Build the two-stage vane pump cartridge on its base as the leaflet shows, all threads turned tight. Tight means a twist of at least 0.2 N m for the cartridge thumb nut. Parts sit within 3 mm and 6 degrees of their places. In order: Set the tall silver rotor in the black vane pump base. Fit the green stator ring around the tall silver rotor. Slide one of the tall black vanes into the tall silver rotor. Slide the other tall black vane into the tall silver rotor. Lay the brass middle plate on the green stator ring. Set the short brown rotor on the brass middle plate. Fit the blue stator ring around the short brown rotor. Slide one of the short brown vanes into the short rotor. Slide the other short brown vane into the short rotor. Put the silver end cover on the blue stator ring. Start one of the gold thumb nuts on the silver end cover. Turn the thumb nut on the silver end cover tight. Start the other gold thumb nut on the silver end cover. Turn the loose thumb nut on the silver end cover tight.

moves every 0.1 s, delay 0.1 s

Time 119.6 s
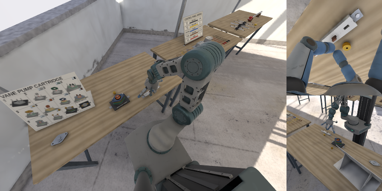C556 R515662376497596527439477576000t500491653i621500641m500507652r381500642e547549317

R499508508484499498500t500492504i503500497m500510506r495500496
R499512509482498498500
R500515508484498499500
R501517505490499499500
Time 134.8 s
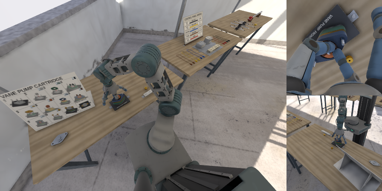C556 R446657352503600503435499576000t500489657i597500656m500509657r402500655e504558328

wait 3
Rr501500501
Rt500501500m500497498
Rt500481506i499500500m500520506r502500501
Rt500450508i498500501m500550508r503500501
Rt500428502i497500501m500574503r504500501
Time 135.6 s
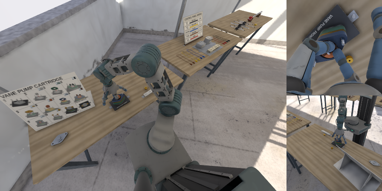C556 R446657352503600503435499576011t500483660i596500656m500514659r403500656e504558328

Rt500431498m500570497r503500501
Ri498500501
Rt500481494m500523493
hold
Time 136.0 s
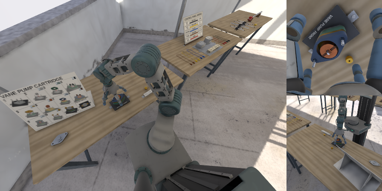C556 R446657352503600503435500576150t500414660i594500657m500583661r406500657e504558328

Rt500497498i498500500m500503498r502500500
R498494499t500511499i487500500m500490499r512500500
R495486498501501500500t500512500m500488500r512500500
R482482492503502504500t500512500i488500500m500489500r512500500
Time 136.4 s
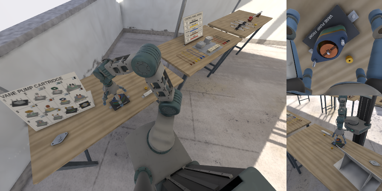C556 R446656352503600503435500576160t500409657i591500658m500590658r409500658e504558328

R466484484505504508500t500512500i489500500m500489500r511500500
R454488477508506515500t500512500i488500500m500489500r511500500
R448492473510508522500t500512500i488500500m500489500r511500500
R449496469509509526500t500512500i489500500m500489500r511500500
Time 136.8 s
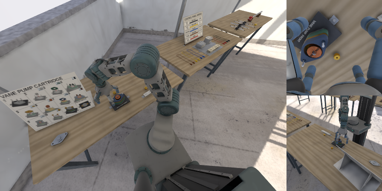C556 R433650346491599510440487579130t500427658i575500658m500576658r424500658e503556324

R450499467506509529500t500512500i488500500m500489500r511500500
R450501466502508528500t500512500i488500500m500489500r511500500
R451502464497508524500t500512500i488500500m500489500r511500500e486510485
R452504461493508518500t500511500i488500500m500489500r511500500e478514486
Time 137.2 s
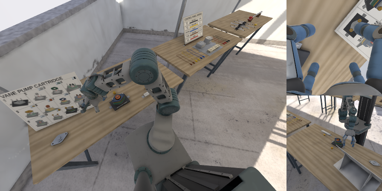C556 R408649331454586522465460584099t500443658i560500658m500562658r438500658e499558314

R453505460489508511500t500505500i489500500m500488500r512500500
R454507458487508505500t500504500i495500500m500495500r505500500
R455508458485507500500i496500500m500495500r505500500
R458509455485507496500t500503499i497500499m500497499r503500499
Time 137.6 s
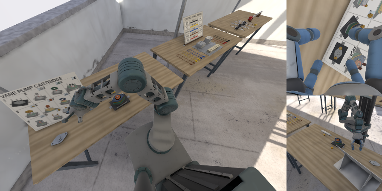C556 R388651313446583515480471594081t500451658i550500658m500551658r449500658e484564310

R460509454485507492500t500506499i491500498m500491498r509500498
R462511453487507490500t500502499i497500499m500497499r503500499
R464514454491507489500t500499500i501500500m500499500r501500500
R470515457494506491500t500497501m500502501r498500501
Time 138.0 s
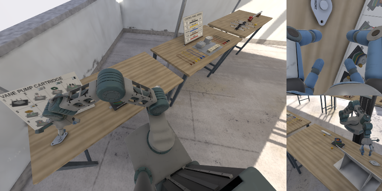C556 R374655296456590504488490599071t500455657i544500656m500545657r454500657e469570306

R477516464496505494500
R485515475498503497500
R492514486499502499500
R496510493e496509496
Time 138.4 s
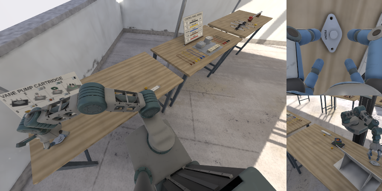C556 R364662281466594501495497600076t500452658i547500657m500547657r452500657e453579297

hold
hold
hold
R500500500500500499500
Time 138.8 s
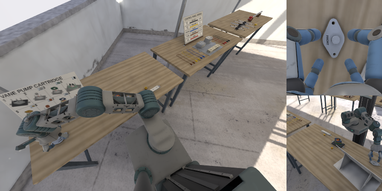C556 R363664279466594501496497600076t500452658i547500657m500548658r452500657e451581296

R496503500499500494500
R493506500499500488500
R490510501499500484500
R489513501500500482500
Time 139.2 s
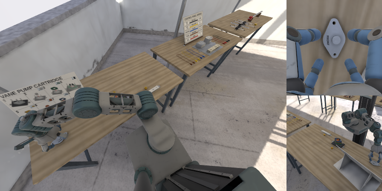C556 R361666279477597500495499600076t500452658i547500657m500548658r452500657e442585294

R490515501500500483500
R492517500500500487500
R496517501500500493500
R499515501
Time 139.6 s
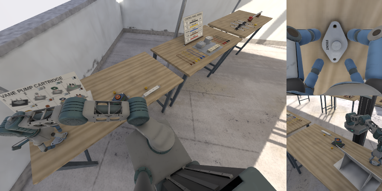C556 R358672279499600500495500600076t500452658i547500657m500548658r452500657e429596290

R500511501
R500508501
hold
R500502500
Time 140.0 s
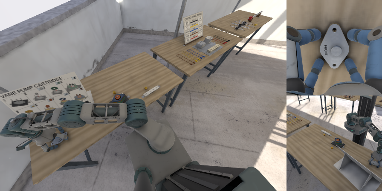C556 R358677279500600500495500600076t500452658i547500657m500548658r452500657e428597290

hold
R500502500500500500500
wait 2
Rt500505500i496500501m500495500r505500500
hold
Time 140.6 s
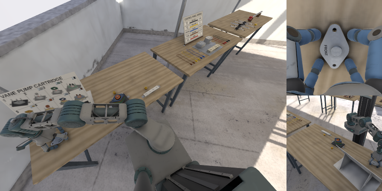C556 R358677279500600500495500600076t500452658i547500657m500547658r452500657e428597290

Rt500505500i496500500
Rt500505500i495500500m500495500r505500500
Rt500505500i494500500m500495500r505500500
Rt500505500m500495500r505500500
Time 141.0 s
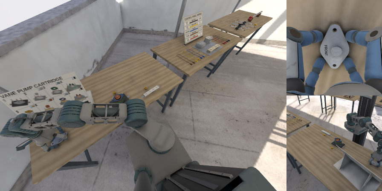C556 R358676279500600500495500600065t500458658i542500658m500542658r458500657e428597290

Rt500506500i495500500m500495500r505500500
Rt500501500i498500500m500499500r501500500
Rt500510496i483500494m500484495r516500495
Rt500520492i469500487m500469488r530500488
Rt500527488i460500480m500460480r540500481
hold
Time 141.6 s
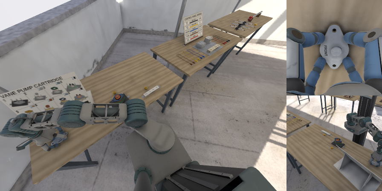C556 R358677279500600500495500600057t500463656i538500657m500539657r461500657e428597290

R500501500t500524490m500461481r538500482
R500500500
R500498500
R500496501
R500495501
R500498500i468500483m500468484r531500484
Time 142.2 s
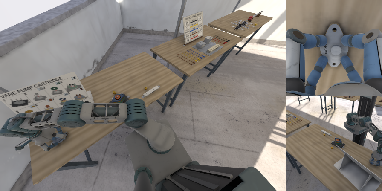C556 R358675279500600500495500600046t500468655i532500655m500533655r466500655e428596290

R500495500
R501493500
R500493500
R500492500
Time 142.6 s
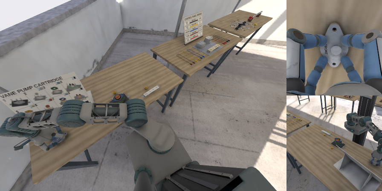C556 R358673279500600500495500600046t500468655i532500655m500533655r466500655e429595290

R500492500
hold
R500499500
hold
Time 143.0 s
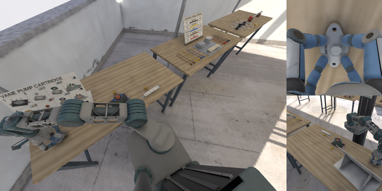C556 R358671279500600500495500600046t500468655i532500655m500533655r466500655e429594290

hold
R509496507500501501500
R518492514500501503500
R529486524500501508500
R537484527501501513500
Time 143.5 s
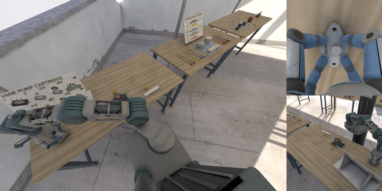C556 R361670282498600500496500600046t500468655i532500655m500533655r466500655e433591293

R544482532503502519500
R549480535504502524500
R553480537506502526500
R554481538507503525500
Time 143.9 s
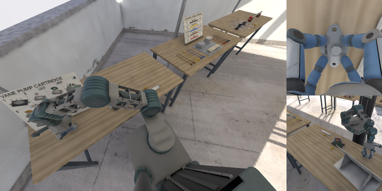C556 R380662297466594505500495600046t500468655i532500655m500533655r466500655e471568306

R552482537507503518500
R551482537507504510500
R549483538506504502500
R549483539504505495500
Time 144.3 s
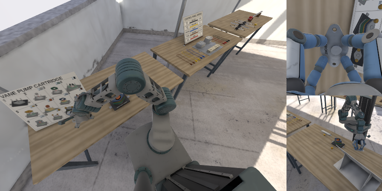C556 R401653314446582516507485599046t500468655i532500655m500533655r466500655e497557311

R548483540501505488500
R548484540497504481500
R548485540493504476500
R547486540490503473500
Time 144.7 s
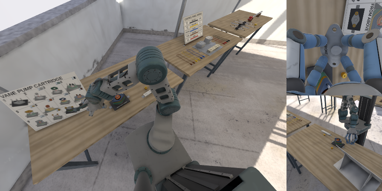C556 R419647329459589519510483598046t500468655i532500655m500533655r466500655e508553315

R546488541488503475500
R545491540488502479500
R541498535490502485500
R533505528493501490500
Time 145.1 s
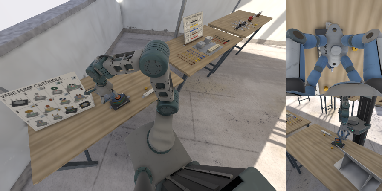C556 R440642345491599506510495599046t500468655i532500655m500533655r466500655e511552323

R521512518
R510515508
R503511502500501499500
R500505500
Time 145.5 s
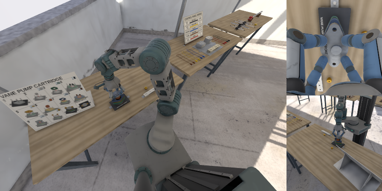C556 R450647353500600500511500599046t500468655i532500655m500533655r466500655e511554327

hold
hold
hold
R499500500500499500500
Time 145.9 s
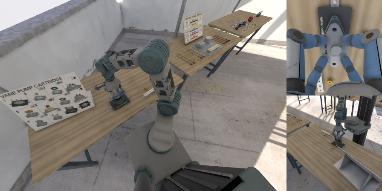C556 R450648353500600500511500599046t500468655i532500655m500533655r466500655e511554328

R499501500
R499503500500499501500
R500504500
R500505500
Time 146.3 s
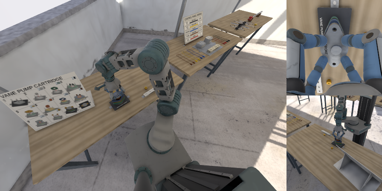C556 R450649353500600500510500599046t500468655i532500655m500533655r466500655e510554328

R500505500
R500506500
R500506500
R500506500
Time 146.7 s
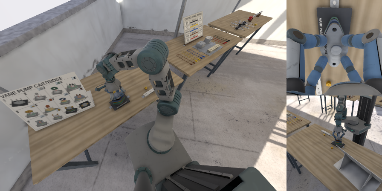C556 R449652353500600500510500599046t500468655i532500655m500533655r466500655e509554328

R500505500
R500506500
R500506500
R500505500
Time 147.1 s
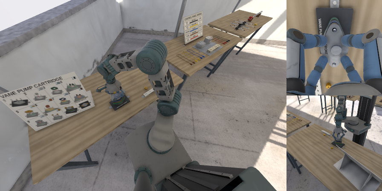C556 R450654353500600500510500599046t500468655i532500655m500533655r466500655e509555328

R500505500
hold
hold
R500501499
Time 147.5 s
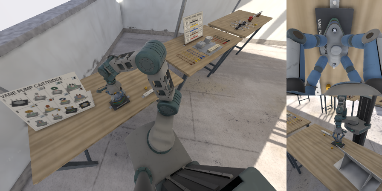C556 R450656353500600500510500599046t500468655i532500655m500533655r466500655e508555329

Rr532500484
Rt500514495i474500488m500474488r526500488
Rt500501500i492500497m500491497r509500497
Rt500489502i509500501m500509501r492500501
Rt500485503i514500502m500513502r487500502
R500501500t500483503i517500502m500516502r484500502
Rt500492501i511500502m500514502r486500502
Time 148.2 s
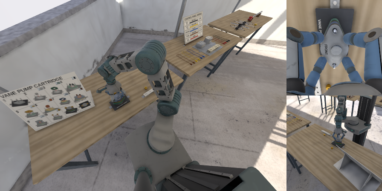C556 R450656353500600500510500600069t500455657i543500657m500543657r457500657e508555329

Rt500499500i504500501m500505501r495500501
Rm500499500r501500500
R499491500501496501500i499500500
R499480501502491502500
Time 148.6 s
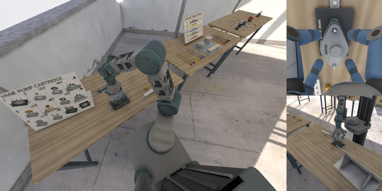C556 R449655353499600500508500600075t500453657i547500658m500547658r453500658e509555328

R496473506507480505500
R492473514514468508500
R488481521517460507500
R485493525518457504500
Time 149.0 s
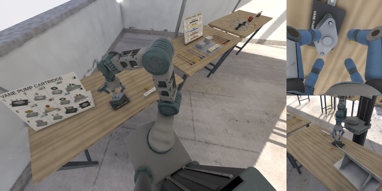C556 R446644359487598514468483593074t500453657i547500658m500547657r453500657e515552325

R483505527515456499500
R483513526511455493500
R484518525504455488500
R485523523498456484500e463522527
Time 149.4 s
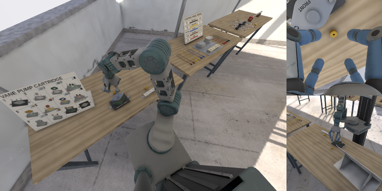C556 R439649370483597517417477551074t500453657i547500658m500547657r453500657e508555330

R488525519493461484500
R491526514491468486500
R494523509493476491500
R496520505496483495500
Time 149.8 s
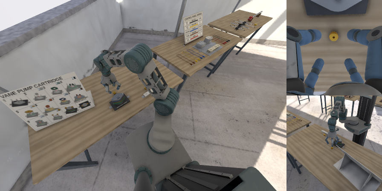C556 R435659376498600502400498507074t500453657i547500658m500547657r453500657e493565340

R499512502498490498500
hold
hold
hold
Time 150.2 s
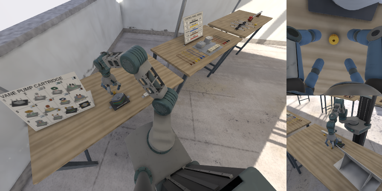C556 R435663376500600500400500497074t500453657i547500658m500547657r453500657e491567342

hold
R501508501t500508500i491500500m500492500r508500500
R501516501t500512500i487500500m500488500r512500500
R501521501t500512500i487500500m500488500r512500500
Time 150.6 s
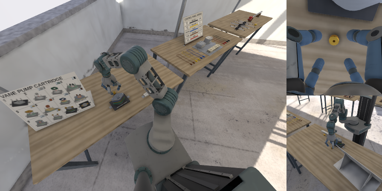C556 R435666376500600500400500498062t500460657i541500658m500541657r459500657e490568343

R501521501t500511500i489500500m500488500r512500500
R501519500t500504499i493500498m500494498r506500498
R500516500t500504500i496500500m500496500r504500500
R500511500t500505499i492500498m500493498r507500498
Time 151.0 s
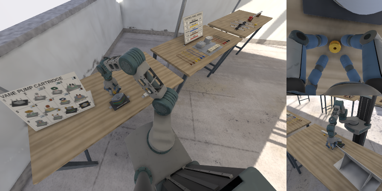C556 R435674377500600500400500498043t500469657i530500657m500531656r469500657e488571344

R500508500t500511497i484500494m500485495r516500495
R500504500t500502499i497500499m500498499r502500499
Rt500497501i504500502m500503502r496500502
Ri509500504m500508504
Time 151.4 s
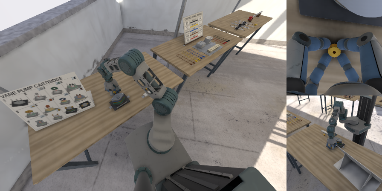C556 R435676377500600500400500498029t500475655i522500655m500523654r477500655e487572345

hold
Ri503500501m500502501
Rt500504500i495500500m500495500r504500500
Rr505500500
Rt500504500i494500500m500494500
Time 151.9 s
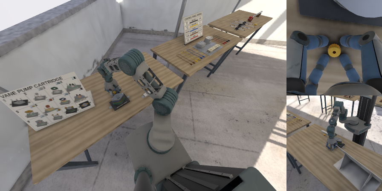C556 R435676377500600500400500498039t500471657i529500658m500529658r471500657e487572345

Rt500504500i494500500m500495500r505500500
Rt500504500i494500500m500495500r505500500
Rt500504500i494500500m500494500r505500500
Rt500504500i494500499m500494499r505500500
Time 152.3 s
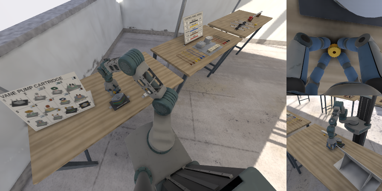C556 R435676377500600500400500498025t500477657i521500658m500522658r478500658e487572345

Rt500504500i499500499m500500499r500500499
Rt500502499i493500497m500494497r506500497
Rt500506497i486500494m500487494r513500494
Rt500510494i480500490m500480490r519500491
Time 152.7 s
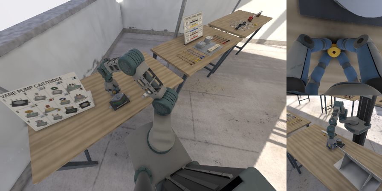C556 R435676377500600500400500498022t500479657i520500658m500520658r479500657e487572345

Rt500511494m500480490
R500494500501498501500r518500491
R500484500501494501500i481500490
R502471499504485503500
